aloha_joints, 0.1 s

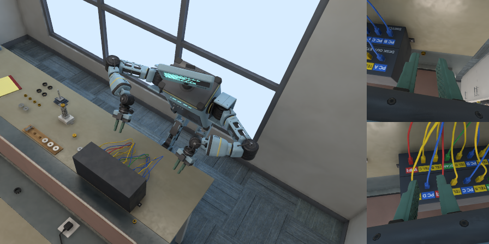R joints 145 63 -120 133 56 -58 69, 510 -246 196, 62 14 -77, -21 98 0, 27. L joints 123 61 -94 129 58 -70 65, 522 230 198, 59 -11 -80, 18 98 0, 27. Torso joints 380. Base. Camera 1344 619 1568, -62 -30 -72, -55 83 12
[2.153, 1.057, -1.647, 2.256, 1.017, -1.221, 1.129, 0.24, 2.523, 1.103, -2.097, 2.318, 0.978, -1.005, 1.206, 0.24, 0.380, 0.000, 0.000, 0.000]

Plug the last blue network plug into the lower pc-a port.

[2.132, 1.146, -1.648, 2.312, 0.973, -1.164, 1.091, 0.24, 2.523, 1.102, -2.097, 2.317, 0.979, -1.005, 1.206, 0.24, 0.380, 0.000, 0.000, 0.000]
